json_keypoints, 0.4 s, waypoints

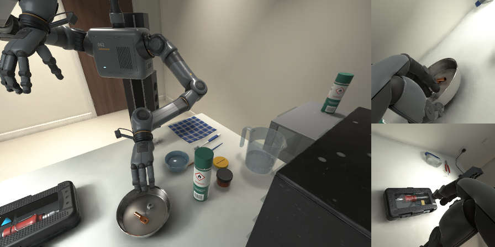R 576 30 343, 0 0 -100, 100 0 0, 96, tips 17 -13 122, 29 106 124, 6 107 125, -18 107 121. L 643 316 47, 34 14 -93, -86 -34 -37, 19, tips 18 -31 122, 25 -66 124, 6 -68 124, -15 -69 121. Camera 965 511 489, -84 -15 -52, -17 98 1
{"right": {"points": [575.9, 30.0, 463.1, 517.8, 30.0, 343.1, 633.8, 30.1, 343.1], "thumb": [16.8, -12.7, 121.9], "index": [29.1, 105.9, 123.5], "middle": [5.6, 107.0, 124.6], "ring": [-18.0, 106.8, 121.1]}, "left": {"points": [602.7, 298.8, 158.1, 626.6, 309.1, 39.4, 660.4, 322.5, 53.7], "thumb": [17.5, -31.5, 122.3], "index": [25.2, -65.9, 124.2], "middle": [5.6, -68.2, 124.2], "ring": [-14.6, -69.4, 121.1]}}

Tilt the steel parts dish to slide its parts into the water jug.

{"right": {"points": [575.5, 29.9, 463.3, 517.4, 29.8, 343.3, 633.4, 30.0, 343.3]}, "left": {"points": [606.1, 299.9, 143.7, 625.8, 308.8, 23.3, 666.5, 325.3, 40.4], "thumb": [16.5, -24.9, 123.5], "index": [25.5, -68.3, 124.5], "middle": [5.6, -68.6, 124.6], "ring": [-15.0, -69.5, 121.2]}}
